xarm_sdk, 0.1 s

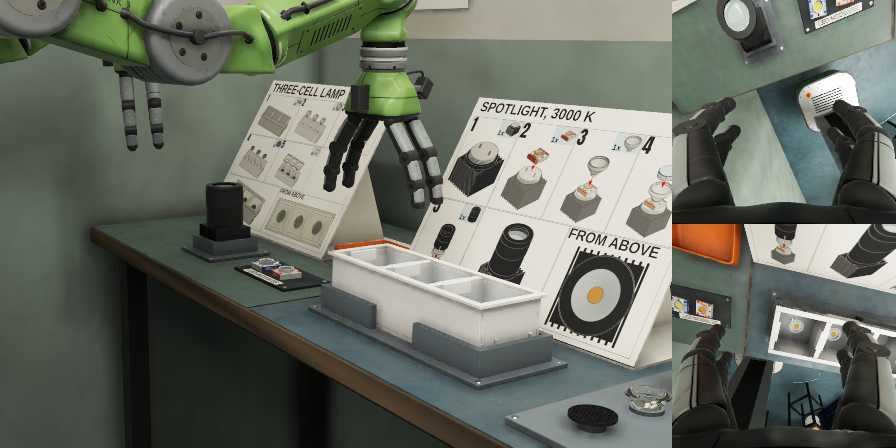R 503 -158 161, 4 3 -100, 17 -98 -3, 126, tips 18 -74 147, 18 74 147, -18 74 147, -18 -74 147. L 353 216 204, 8 1 -100, -42 -91 -4, 109, tips 18 62 147, 18 -62 147, -18 -62 147, -18 62 147. Camera -249 -1058 346, 59 78 -20, 80 -60 1
right.set_servo_cartesian([502.6, -158.5, 160.9, -178.5, -2.4, 9.9])
right.set_gripper_position(850)
right.move_thumb(18.4, -73.8, 146.7)
right.move_index(18.4, 73.7, 146.7)
right.move_middle(-18.4, 73.7, 146.7)
right.move_ring(-18.4, -73.7, 146.7)
left.set_servo_cartesian([352.6, 216.4, 204.2, -177.8, -4.0, -24.7])
left.set_gripper_position(733)
left.move_thumb(18.4, 62.4, 146.8)
left.move_index(18.4, -62.3, 146.9)
left.move_middle(-18.4, -62.3, 146.9)
left.move_ring(-18.4, 62.3, 146.9)

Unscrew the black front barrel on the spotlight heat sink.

right.set_servo_cartesian([502.6, -158.6, 160.8, -178.6, -2.3, 9.8])
left.set_servo_cartesian([377.3, 218.9, 200.7, -173.6, -6.1, -33.1])
left.set_gripper_position(636)
left.move_thumb(18.4, 56.4, 146.8)
left.move_index(18.4, -51.2, 146.9)
left.move_middle(-18.4, -51.2, 146.9)
left.move_ring(-18.4, 51.3, 146.9)
